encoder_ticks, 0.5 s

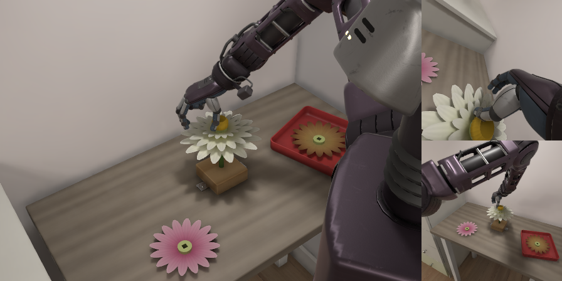R joints -35 118 -14 94 23 15 80, 449 -432 172, 6 2 -100, 95 32 7, 45, tips 22 10 104, 20 67 105, 5 67 106, -8 33 55, -18 32 50. Torso joints 723. Base. Camera 101 328 819, 30 -71 -64, -93 -36 -4
1646,3391,1888,3114,2307,2220,2960,45,22,10,104,20,67,105,5,67,106,-8,33,55,-18,32,50,723,0,0,2048

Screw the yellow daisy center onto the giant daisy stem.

1632,3374,1872,3021,2252,2377,2910,41,7,13,104,20,68,105,5,67,106,-8,33,55,-18,32,50,723,0,0,2048
